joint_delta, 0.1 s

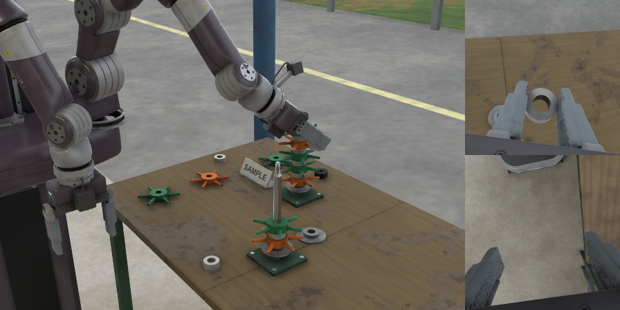R joints -37 22 27 104 0 28 37, 349 25 180, 0 0 -100, 0 100 0, 94. L joints 23 18 28 97 -95 35 -49, 466 502 297, 26 73 -63, 94 -33 0, 35. Torso joints 776. Base. Camera 1242 -243 731, -76 52 -40, 57 82 -2

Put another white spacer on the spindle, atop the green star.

R500499502499500499500500 L449440543567487532572490 B500500500
